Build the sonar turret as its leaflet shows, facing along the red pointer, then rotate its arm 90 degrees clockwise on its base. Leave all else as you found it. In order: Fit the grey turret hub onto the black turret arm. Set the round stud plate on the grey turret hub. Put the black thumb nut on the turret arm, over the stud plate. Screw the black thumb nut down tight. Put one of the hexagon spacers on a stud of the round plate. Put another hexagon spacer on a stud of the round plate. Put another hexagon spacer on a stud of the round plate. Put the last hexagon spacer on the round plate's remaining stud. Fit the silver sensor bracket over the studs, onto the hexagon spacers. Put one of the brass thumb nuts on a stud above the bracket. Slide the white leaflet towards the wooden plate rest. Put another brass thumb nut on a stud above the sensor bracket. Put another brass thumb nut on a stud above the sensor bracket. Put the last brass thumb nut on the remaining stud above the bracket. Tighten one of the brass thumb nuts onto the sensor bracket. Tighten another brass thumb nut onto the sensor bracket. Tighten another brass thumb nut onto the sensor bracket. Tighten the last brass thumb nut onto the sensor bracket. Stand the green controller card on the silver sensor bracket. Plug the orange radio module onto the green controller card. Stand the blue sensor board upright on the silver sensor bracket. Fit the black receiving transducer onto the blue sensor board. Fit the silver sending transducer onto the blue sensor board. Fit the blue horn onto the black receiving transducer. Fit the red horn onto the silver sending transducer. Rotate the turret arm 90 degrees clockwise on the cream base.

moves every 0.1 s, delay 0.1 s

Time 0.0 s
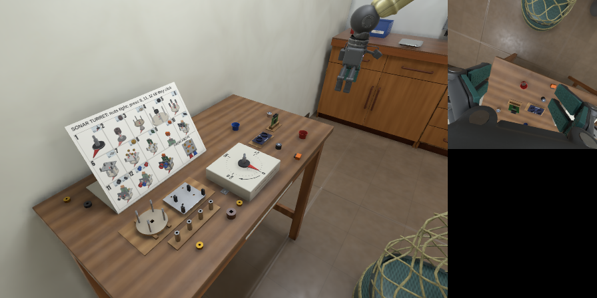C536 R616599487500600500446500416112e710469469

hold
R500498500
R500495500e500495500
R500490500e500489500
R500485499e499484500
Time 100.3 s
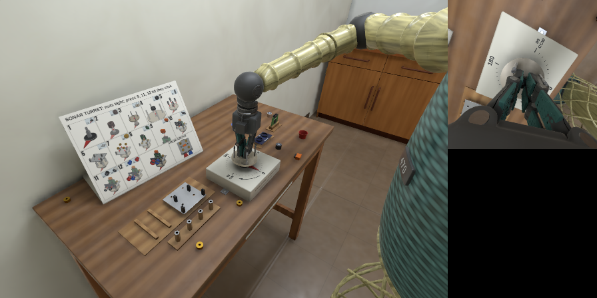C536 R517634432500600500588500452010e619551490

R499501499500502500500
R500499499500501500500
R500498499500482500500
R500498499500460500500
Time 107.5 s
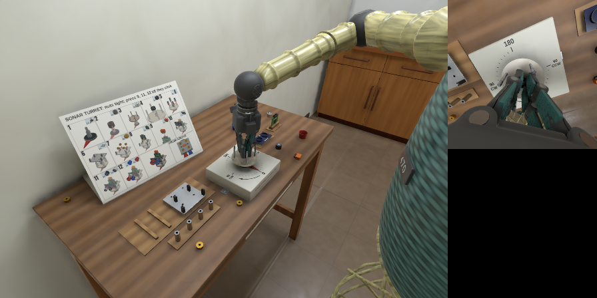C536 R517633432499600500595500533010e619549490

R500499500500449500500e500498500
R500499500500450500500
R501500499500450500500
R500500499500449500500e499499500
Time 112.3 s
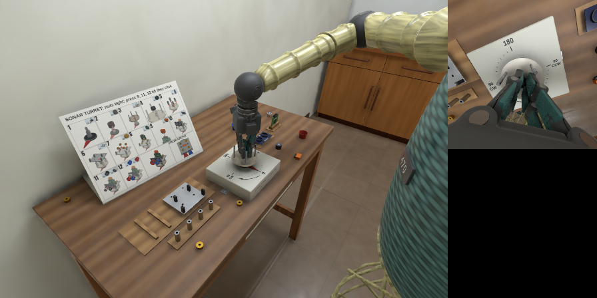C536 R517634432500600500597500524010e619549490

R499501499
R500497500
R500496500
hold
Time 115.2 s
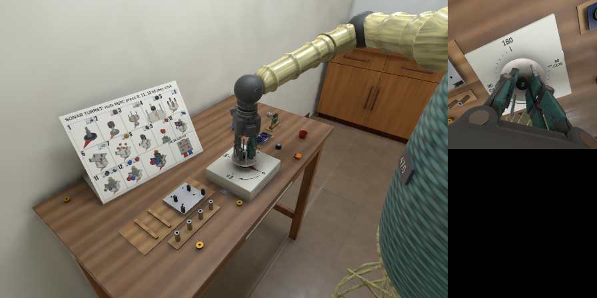C536 R517636432500600500597500523026e619550490

R500493500
R500483499
R500469499
R499456498
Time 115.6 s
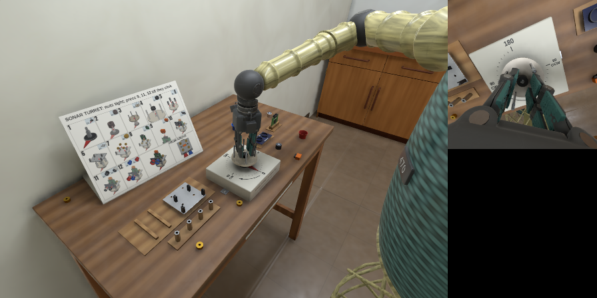C536 R517631432500600500597500523026e619548490

R491461486500498500500e489494501
R479479468500496499500e464507500
R470502456500496499500e445518496
R467520453500496499500e439523492
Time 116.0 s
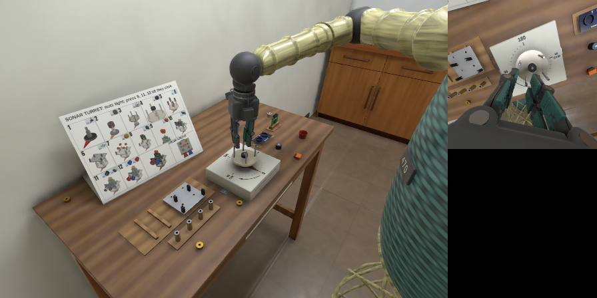C536 R512618423499600500596501526026e613546491

R468529453500495500500e439528487
R469531452500495500500
R471529454500495501500
R473526458500496501500
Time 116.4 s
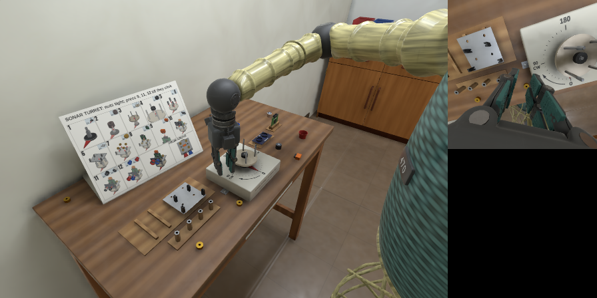C536 R496632401501600500594499534026e581560484

R479520467500497500500e464519484
R486514478500498500500e477515488
R493507488
hold
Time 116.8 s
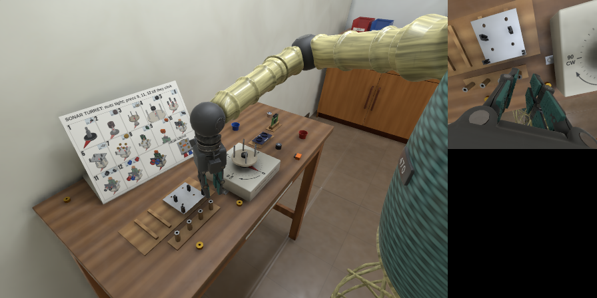C536 R489638391501600500593499536026e570565479

hold
R499501499500500501504
R498509497
R496517495
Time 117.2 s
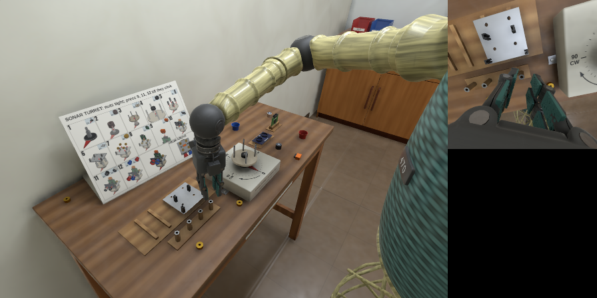C536 R489639390500600500593500536030e569566479

R496523495
R497526496
R498523498e500513496
R499515499
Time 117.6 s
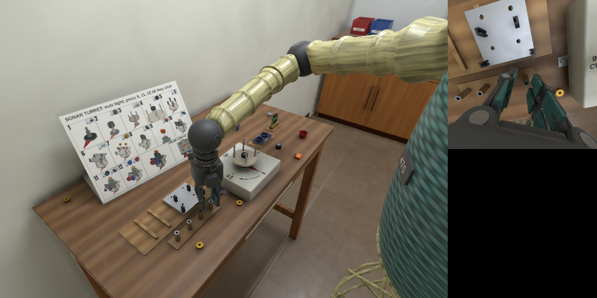C536 R487648389500600500593500536029e567570476

R501514500
hold
hold
hold
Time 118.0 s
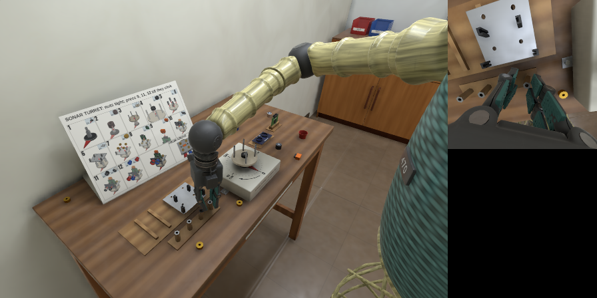C536 R486649388498600498593502536029e568571476

hold
hold
R503511501502499498468
hold
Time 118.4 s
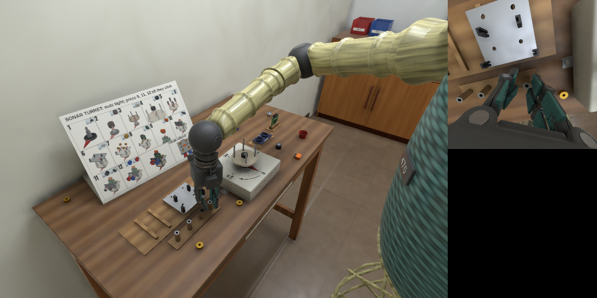C536 R486649388498600498593502536028e568571476

hold
hold
hold
R495504496500500501500
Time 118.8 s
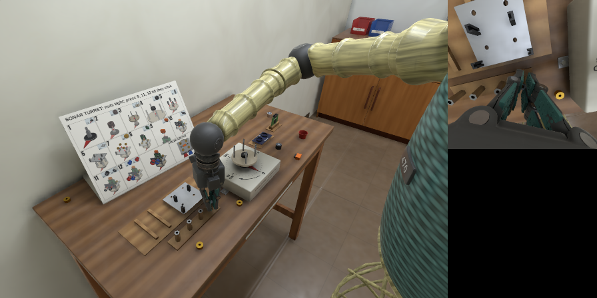C536 R489651390501600500593499537008e568572476

R495503496
R495495497
R495482497
R497462500
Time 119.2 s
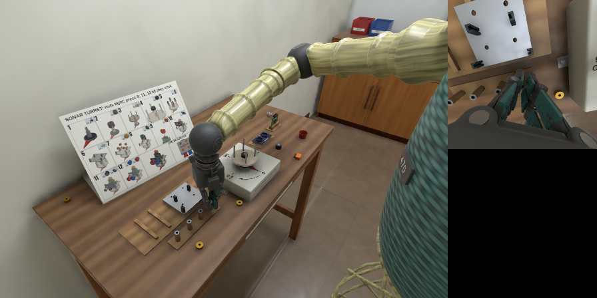C536 R488650390502600501593498537008e567571476

R500447505499499503500e508478509
R511448521500498501500
R520455536500496499500
R525462547500495499500
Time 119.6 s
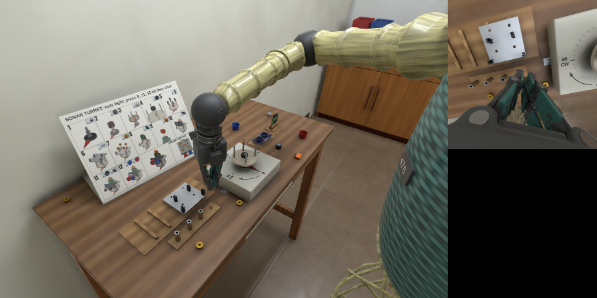C536 R491630395499600500592501539008e572562480

R528467551500495499500e556473520
R529468552500495499500e559475516
R529469552500495499500e560474513
R528469552501495499500e558477509
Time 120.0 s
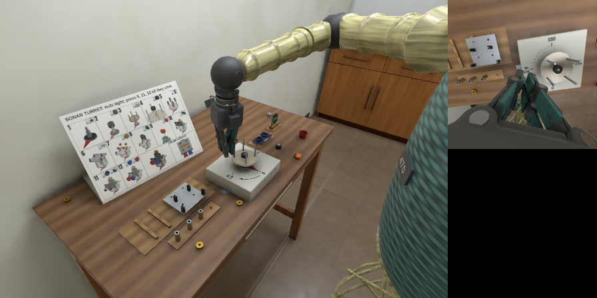C536 R503615417499600500589501546008e595550489

R528471551501495499500
R526484545501495499500
R521500537500496499500
R512513522
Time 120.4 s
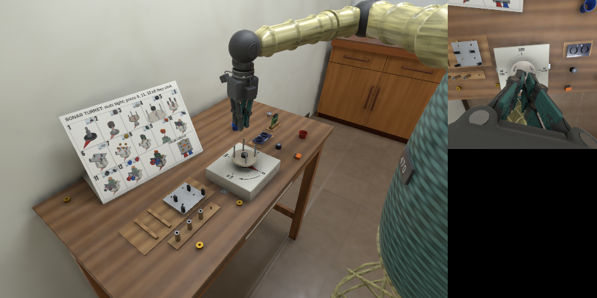C536 R514607437500600500585500552008e619541491

R504519508
R499517500
R499512499
R500507499
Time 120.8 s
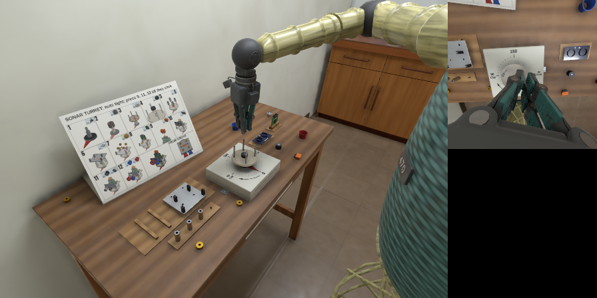C536 R516614441501600500585499553008e624541491

R501505499
R500504500
R499503500
R500502499
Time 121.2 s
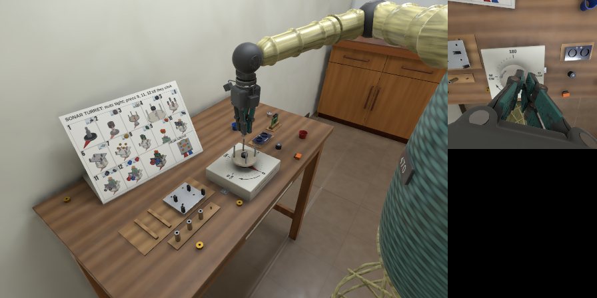C536 R516616442500600500585500553008e624541491

hold
hold
hold
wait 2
R501500499
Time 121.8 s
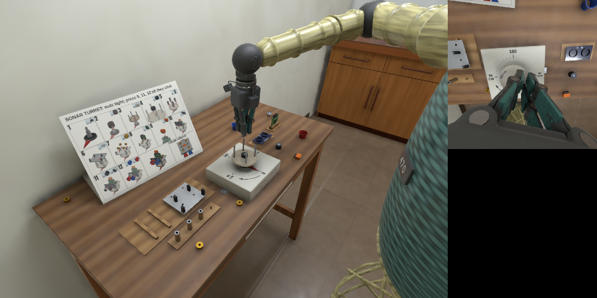C536 R516616441500600500585500553008e624541491

R502502499
R502504500
R500505500
R500505499
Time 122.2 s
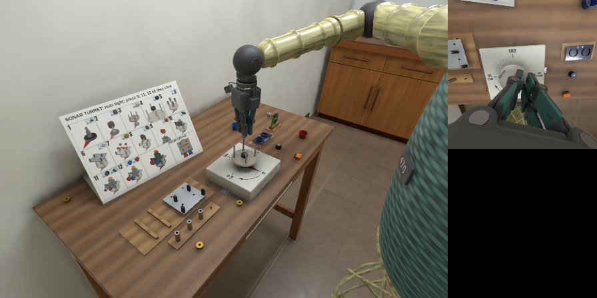C536 R517618442500600500585500553008e624542491

R500505499
R500503499500499501500
R500501499
R499500499
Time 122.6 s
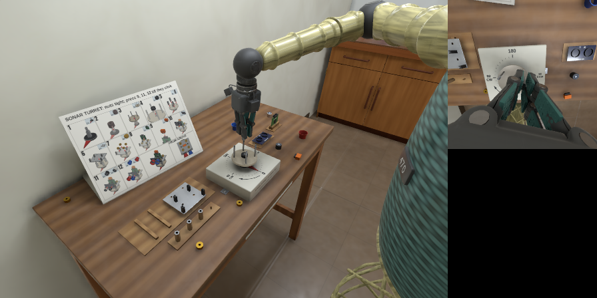C536 R517620441500600500584500554008e625542491

R499500500
hold
R500501501
R500501500
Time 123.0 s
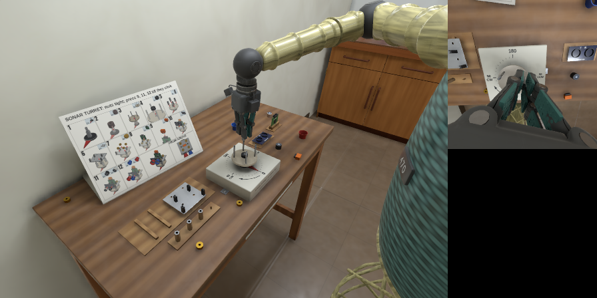C536 R517620441500600500584500554008e625542491

R500502500
R500504499
R500505499
R500505499
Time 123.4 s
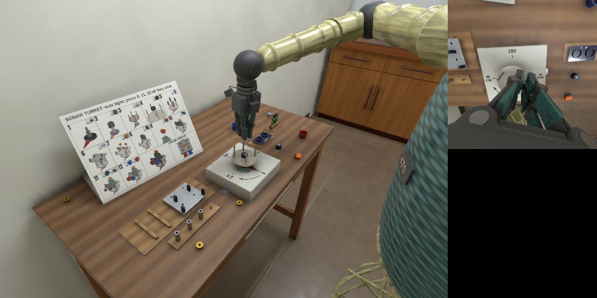C536 R517621441500600500584500554008e624542491

R500505499
R500506499e499506499
R500506500
R500505500
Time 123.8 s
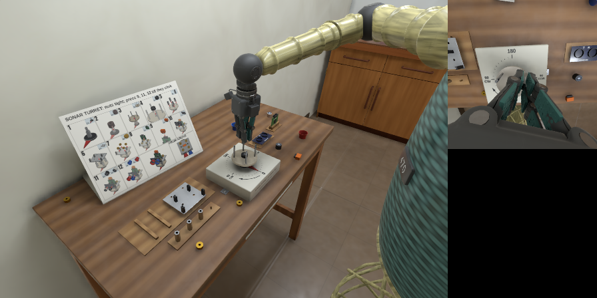C536 R517624441500600500584500554008e624544491

R500505500
R499505499
R499505499
R500505500
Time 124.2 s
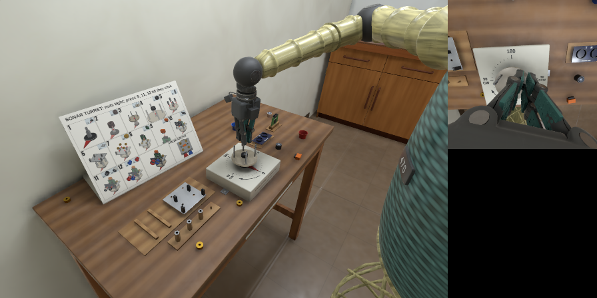C536 R517626441500600500584500554008e624544491

R500506500
R500505500
R500505499
R500505500
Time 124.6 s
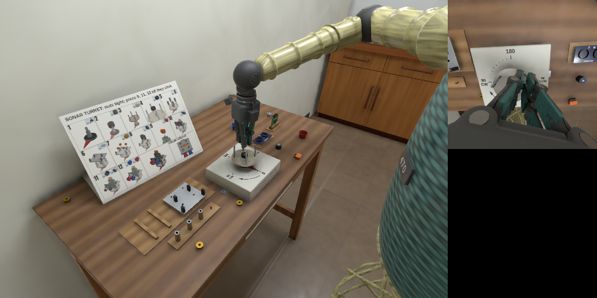C536 R517629441500600500584500554008e624545491

R500506500
R500505500
R500505499
R500506500
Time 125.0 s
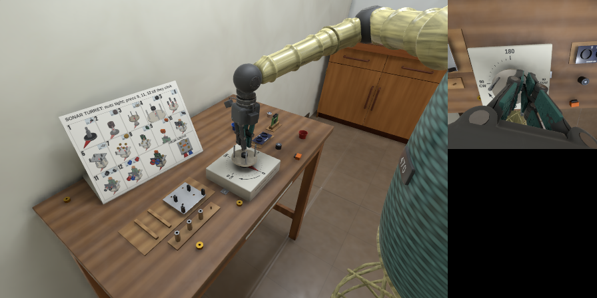C536 R517631441500600500584500554008e623546491

R500506500
R500506500
R500500500
hold
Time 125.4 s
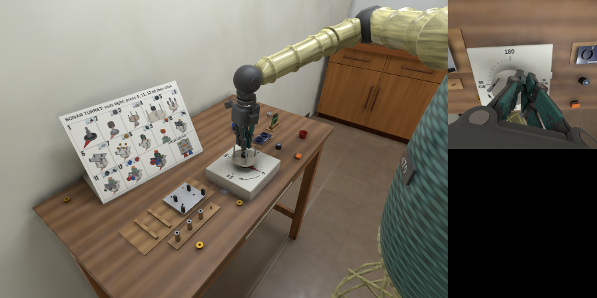C536 R517632441499600500584500554008e623546491

hold
hold
hold
hold
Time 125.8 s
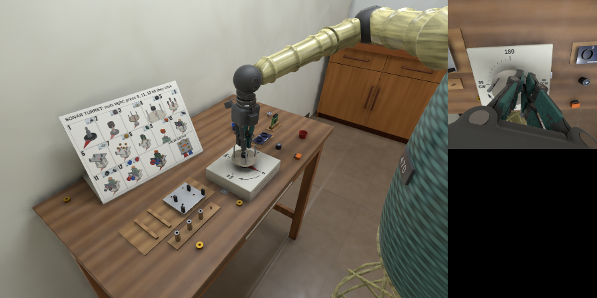C536 R517632441500600500584500554008e623546491

R500500499500500500520
hold
hold
hold
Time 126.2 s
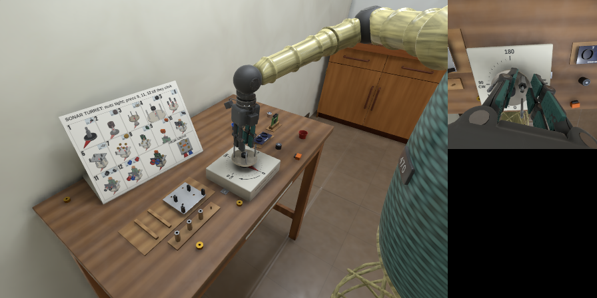C536 R517632442500600500584500554028e623546491

hold
R500492499
R499482499
R498467497
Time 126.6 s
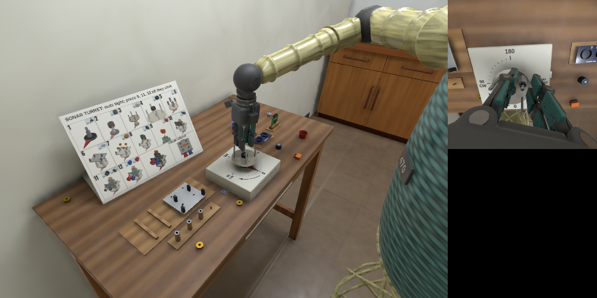C536 R517630441500600500584500554028e623545491

R497454494500498500500
R489463479500491499500
R478486459500483499500e457508500
R470509448500479499500e441518497
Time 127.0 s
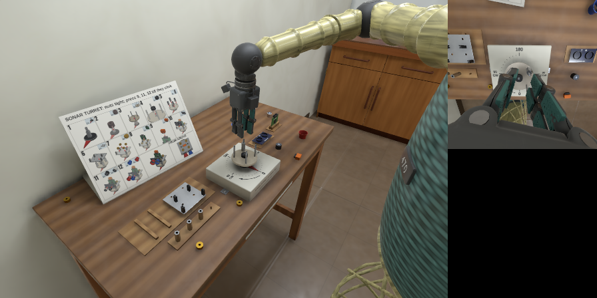C536 R512615432500600500577500564028e616543491

R467522446500478500500e437523493
R469526446500478500500e437524490
R471525446500478500500e437522486
R470525446500478501500e439522482
